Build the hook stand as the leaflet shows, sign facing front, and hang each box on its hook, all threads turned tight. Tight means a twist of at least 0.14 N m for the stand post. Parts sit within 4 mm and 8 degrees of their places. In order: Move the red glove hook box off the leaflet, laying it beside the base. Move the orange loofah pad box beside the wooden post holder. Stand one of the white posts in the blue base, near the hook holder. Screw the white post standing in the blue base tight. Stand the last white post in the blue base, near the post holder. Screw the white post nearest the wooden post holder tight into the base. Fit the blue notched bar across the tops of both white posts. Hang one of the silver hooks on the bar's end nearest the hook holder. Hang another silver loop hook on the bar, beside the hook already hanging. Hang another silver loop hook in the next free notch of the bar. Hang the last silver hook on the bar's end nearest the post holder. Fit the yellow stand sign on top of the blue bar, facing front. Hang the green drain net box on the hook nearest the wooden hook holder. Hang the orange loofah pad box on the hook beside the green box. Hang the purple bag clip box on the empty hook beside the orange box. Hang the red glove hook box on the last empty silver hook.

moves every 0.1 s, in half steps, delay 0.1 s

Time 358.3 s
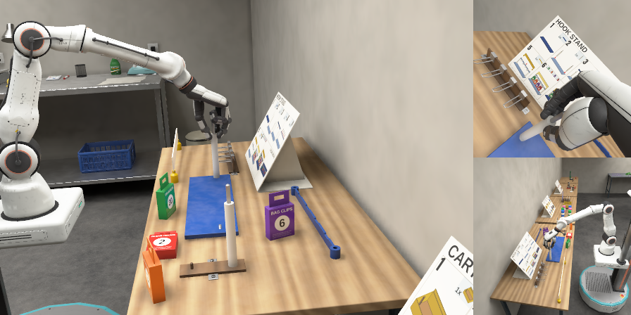C518 R470611658500600501588499547012t518550676i536580678m512586678r486559588l469557580e350517600

Rt509519494i493494496m496485496
Rt507520494i493493496m497486496
Rm498487497
Rt504502499i498501499m496498500
Rt504499499i501503499m495500500
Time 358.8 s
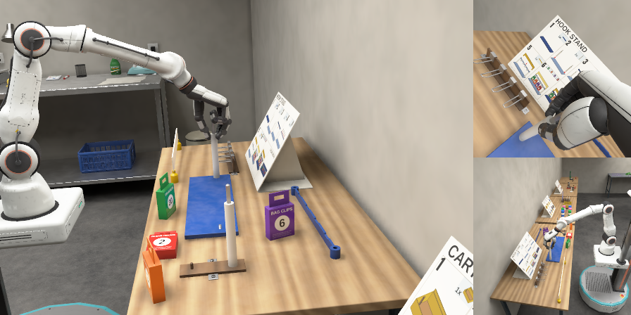C518 R470611657501600501588499547011t529551677i526587678m505578678r486559588l469557580e350517600

Rt503498500i503503500m496502500
Rt496496500i507499500m500506500
Rt488495500i511493500m507511500
Rt482498500i512487500m513512500
Rt484501500i508487500m513508500
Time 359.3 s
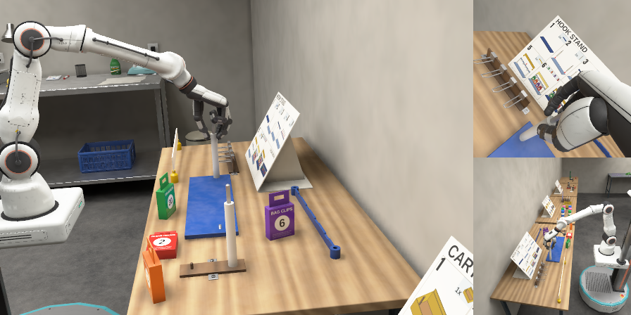C518 R470611658500600501588499547018t527547676i534588678m503584678r486559588l469557580e350517600

Rt492507499i501490499m508500499
Rt501514497i495492498m502492498
Rt506518496i493492498m499488497
Rt510516496i495496499m497487496
Ri496497499
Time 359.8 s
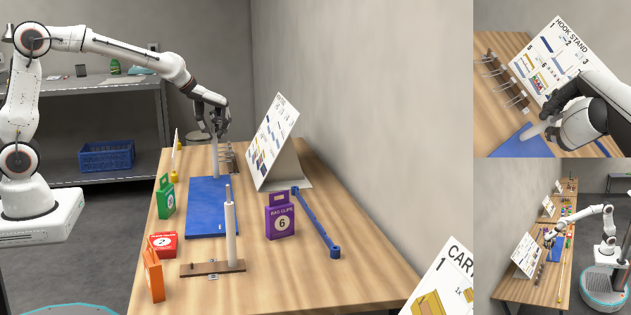C518 R470611658500600501589499547009t513551676i539574677m516588678r486559588l469557580e350517600

R499500497t511516496i496497498m496487496
Rt510517495i495497497m495487496
Rt511517494i494497497m494486496
Rt510518494i493496496m494486496
Rt510519493i493495496m495485496
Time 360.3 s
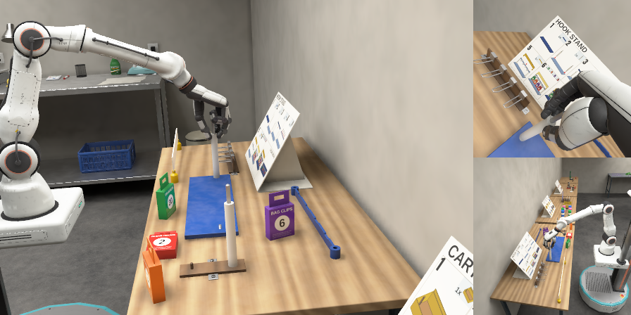C518 R470611657501600501588499547012t518550677i535580678m512586678r486559588l469557580e350517600

Rt508520494i493493496m497486496
Rm498487497
Rt504503499i497501499m497497500
Rt504499499i500503499m495500500
Rt503498499i502503499m496502500
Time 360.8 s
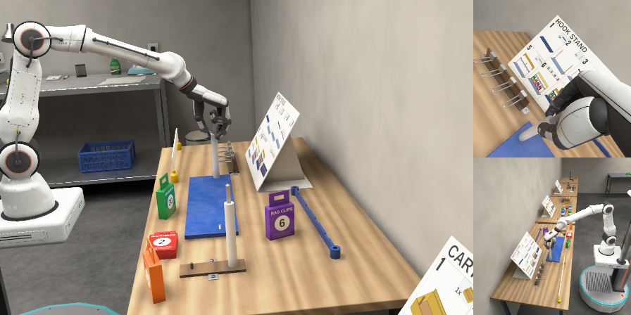C518 R470611657501600501588499547011t530551676i527589678m504578678r486559588l469557580e350517600

Rt499497500i505500500m498504500
Rt491495500i510495500m504509500
Rt483497500i512489500m511511500
Rt482499500i510487500m514510500
Rt489504500i504489500m510504500
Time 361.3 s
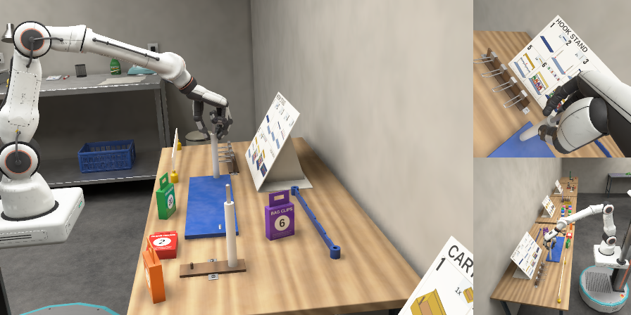C518 R470611658500600501588499547018t520546676i539583677m508588678r486559588l469557580e350517600

Rt498511499i497491499m504495499
Rt505518497i493491498m500489498
Rt506518496i493492498m498488497
Rt509516496i495497499m497487496
Rt510515496i496497498
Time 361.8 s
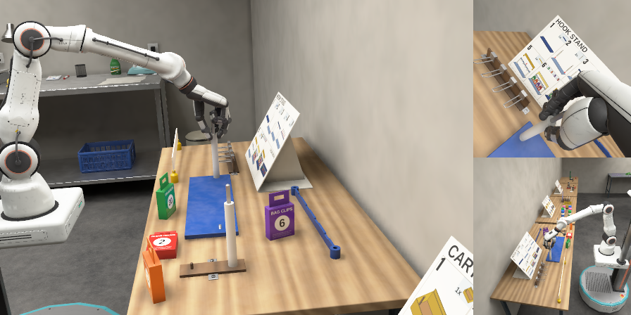C518 R470611658500600501589499547009t513551676i538574678m516588678r486559588l469557580e350517600

Rt511516495i495498497m495487495
Rt511517494m494486495
Rt511517494i493497497m494486496
Rt510518494i493495496m495485496
Rt509519494i493494496m496485496
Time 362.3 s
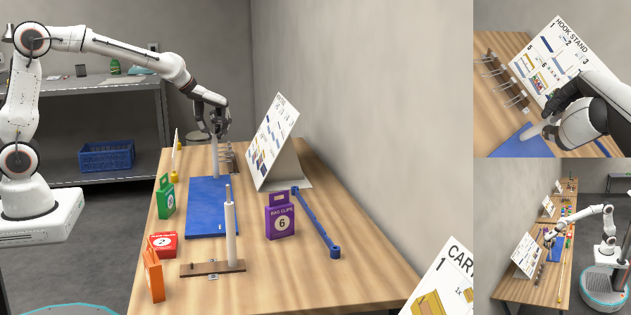C518 R470611657501600501588499547013t521550677i534583678m509585678r486559588l469557580e350517600

Rt506520494i494492496m497486496
Rt504520494
Rt504501499i499502499m496499500
Rt504498499i502504499m496501500
Rt501497499i504502499m496503500
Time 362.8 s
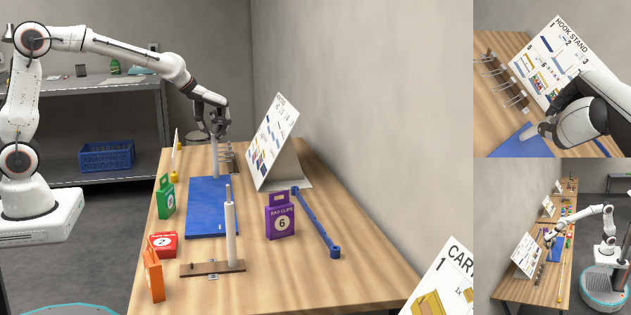C518 R470611657500600501588499547011t531551676i527589678m503577678r486559588l469557580e351517600

Rt494495500i508498500m502508500
Rt486496500i511492500m508511500
Rt482498500i511487500m514511500
Rt486502500i506488500m512506500
Rt494508499i500490499m507498499
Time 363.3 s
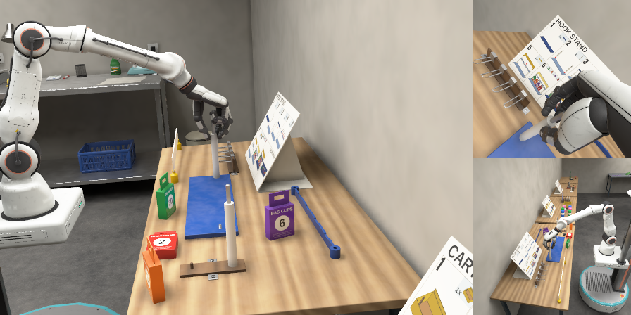C518 R470611658500600501588499547018t516546676i541581677m511590678r486559588l469557580e350517600

Rt502515497i494491498m501491498
Rt506519496i493491497m498488497
Rt510516497i495496499m497487497
Ri496497498
Rt511516496i495497498m496487496
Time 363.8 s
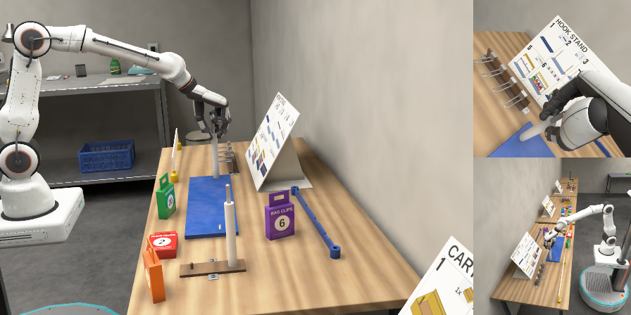C518 R470611658501600501588499547009t514551676i538575678m516588678r486559588l469557580e350517600

Rt511516494i495497497m494487495
Rt511517494i494497497m493486496
Rt511518494i493496497m494485496
Rt510519494i493495496m496485496
Rt509520494i494493497m497485496
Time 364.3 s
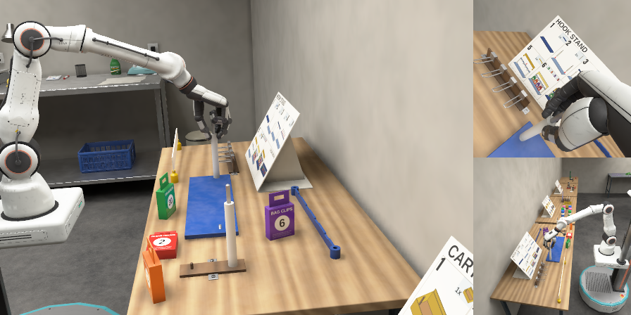C518 R470611658501600501588499547013t520550676i532583678m508584679r486559588l469557580e350517600

Rt509520494i495492497m498485496
Rt510503499i497502500m497495499
Rt511500499i500504499m495498499
Rt509500499i502504499m496500499
Rt499497499i506501499m499504499
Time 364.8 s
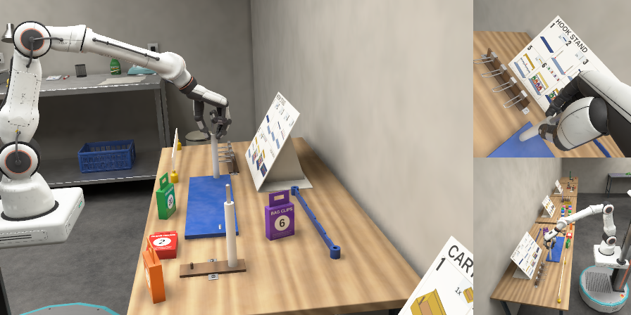C518 R470611657500600501588499547013t531550676i527589677m502579678r486559588l469557580e351517600

Rt490496500i510495500m506510500
Rt483497500i512488500m512512500
Rt483500500i509487500m514509500
Rt490505500i503489500m509502500
Rt499513498i496491499m503493498
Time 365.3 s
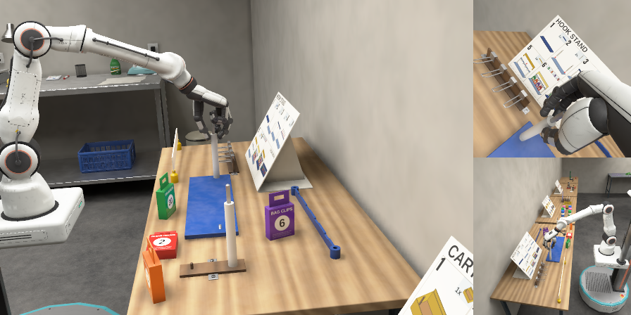C518 R470611657500600501588499547017t514547676i542578677m514591678r486559588l469557580e350517600

Rt506518497i492491498m499488497
Rt510516496i494495498m497487496
Ri496496498
Rt510515496i496497498m496487496
Rt511515496
Ri496497498m495487496
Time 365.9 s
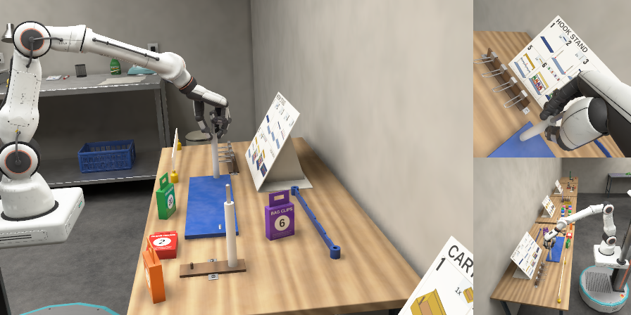C518 R470611658500600501588499547010t513552676i537576678m515588678r486559588l469557580e350517600

Rt513516495i495497498m495486496
Rm495486496
Rt513517494i495497497m496485495
Rt513518494i496496497m496485495
Rt509516495i497494496m497489496
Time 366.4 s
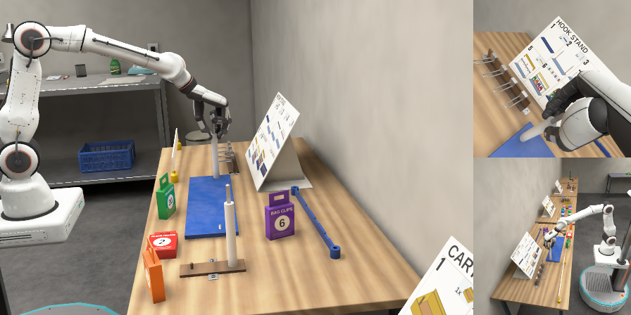C518 R470611658501600501588499547013t515550676i532581677m510586679r486559588l469557580e350517600

Rt509510497i499497498m497493497
Rt510500500i502502500m496498499
Rt511496500i503505500m496500499
Rt507497500m498501499
Rt501498500i502501500m500502500
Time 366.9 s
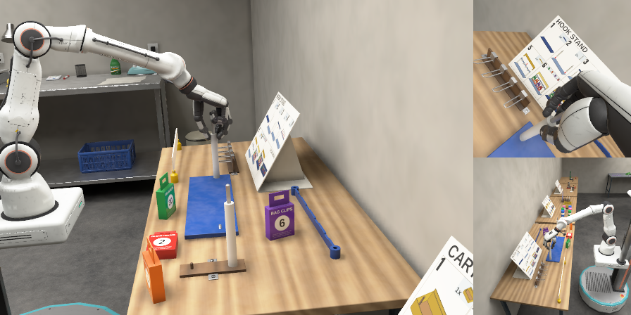C518 R470611657501600501588499547017t525547676i535586677m504585678r486559588l469557580e350517600

Rt498499500i502499500m501503500
Rm502502500
R498500499t500499500i499501500m501500500
Rt499498500i498503500m502501500r500500503l500500502
Rt498497501i497504501m503503500r500498505
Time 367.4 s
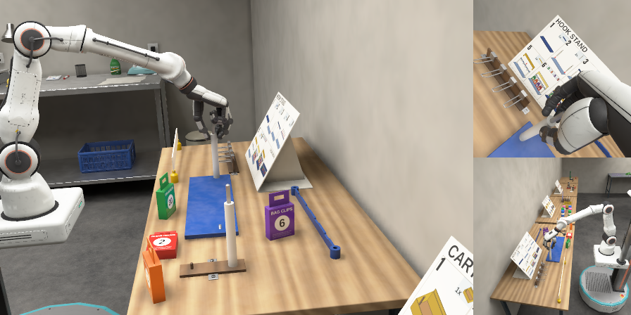C518 R470611658500600501589499547020t523546676i535587677m506587678r486559588l469557580e351517600

Rt498499501i498501501m503500500r500498505l501498504
Rt499503501i499497501m502496500
Rt499505500i500495500
Rt500506500i500494500m500495500
Rt500506500i500494500m500501500
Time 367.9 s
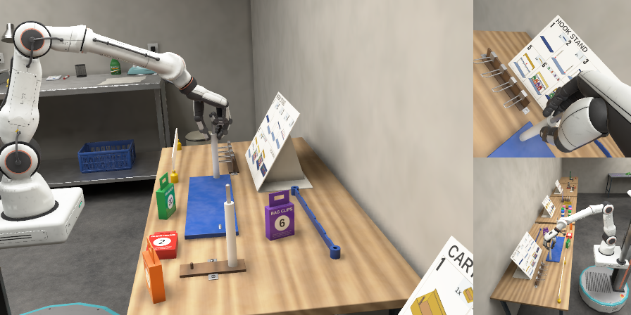C518 R470611658501600501589499547017t521547677i534585678m509586678r486557593l470555584e351517600

Rt500502499i500499499m500498499
Rt501516494i498493497m499491496r500501498l501500498
Rt502526490i497488495m499485494r500500496l501501496
Rt503527491i498487496m499486494r500500496
R499496497500510500500r500500496l501501496
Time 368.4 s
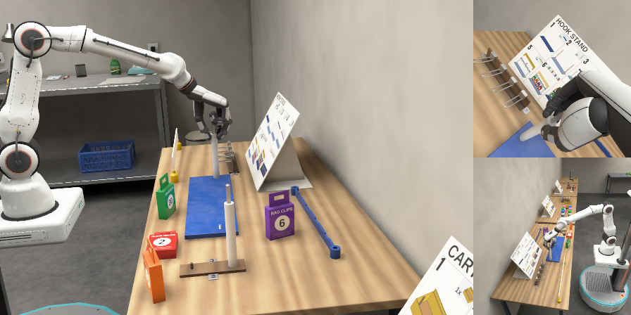C518 R470612658500600501588499547012t521550676i534583678m509584678r486557590l470556581e351517600

R498496499500522500500t503525491r500500496l501501497
R498496499500528500500r499500496l501501497
R498496499500530500500t504526490m499486494r499501496l500501497
R498496499501528498500t505528489i497488495m499485493r500501496l500501497
R498496499501526498500t506528489r500501496l500501497
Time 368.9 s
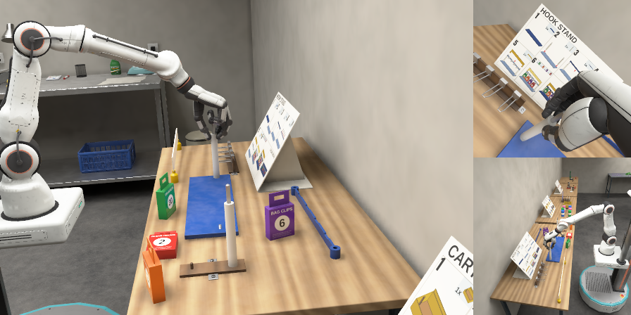C518 R470612658501600501597499524011t518551676i535582678m508585678r486558584l470558576e349517601

R500496500500522500500t508531487i496486494m500483492r500501496l500501497
R500494500498520499500t509528489i497488495m500484493
R498494499498520499500t510531488i496487495m500483492r499502498l500501498
R498494499500520500500t511535486i496486495m499481491
R499496497500520500500t512535485i496486494m499480490r499502499
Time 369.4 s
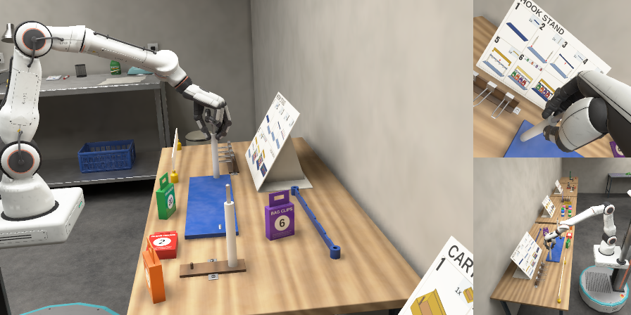C518 R470612658501600500600499507011t516551676i534580677m509585678r486559580l469559573e349517602

R499496497500518500500r500502499
R499496497500516500500t513535485
R499494497499510502500
R499494497499508502500t514535485
R499496497500508500500
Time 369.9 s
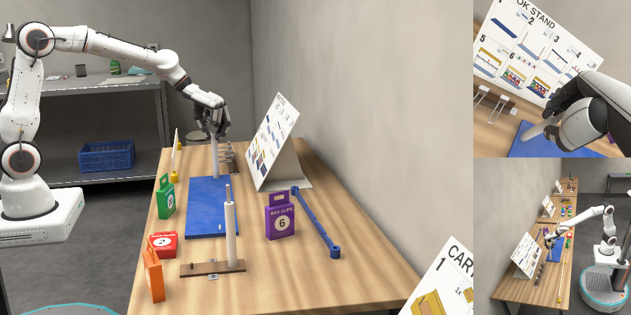C518 R470612658500600500600500494010t516551675i534580677m508585678r486561579l469559572e351518604

R499494497500508500500
R499494497500508500500t515536485
R499494497500508500500
R499498497500498500500t516536485m499479490
hold
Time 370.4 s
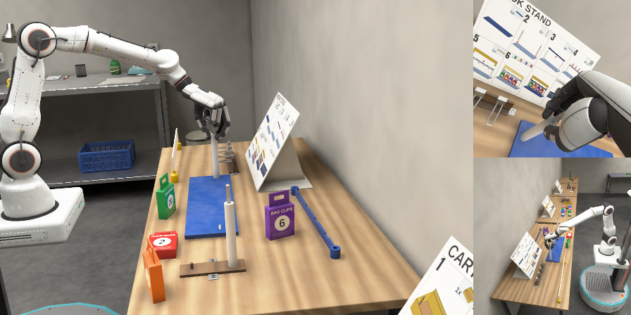C518 R470612658501600500599499489010t516551675i534580677m508586678r486561579l469559572e351518605

hold
Rt517536485i497486494
hold
Rt510520493i498492497m500488495
Rt500502500i499499500m500499500
Rt499499500i499501500m500501500
Rt500499500i500502500m500502500
Rt500499499i500502499
Rt501498500i500502500m500502500
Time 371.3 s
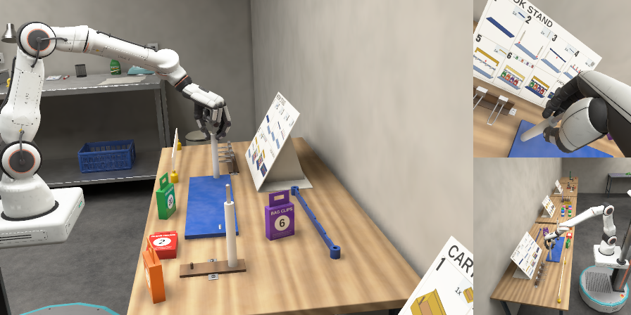C518 R470612658501600500600499491016t515548676i534583677m508588678r486561579l469559572e351518605

Rt503491500i500509501m500508500r500499502l500499502
Rt505485501i501517501m501513500r500497509l501497508
Ri500517501r500499507l501498505
Ri499509500m501505499r500499504l501496505
Ri499502500m500501500r500500503l501499506
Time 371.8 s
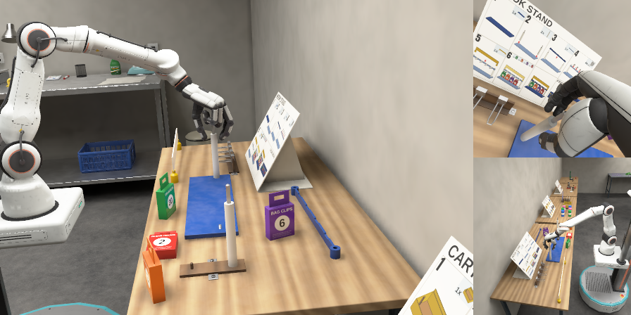C518 R470612658501600500600499491046t520534677i534601678m509600678r486559587l469556578e351518605

Rt501499500r500500504
R497482497r499501504
R497450497r500500503l500500502
R497426495
R499422489r500499502
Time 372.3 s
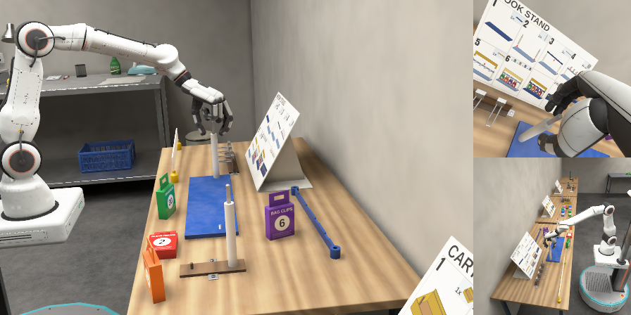C518 R470605658501600500600499491046t521533677i534600678m509600678r486559591l470555584e350518604

R502444469
R507466435r500499502
R509484404500498500500
R512492390500496500500r500499501
R513492388
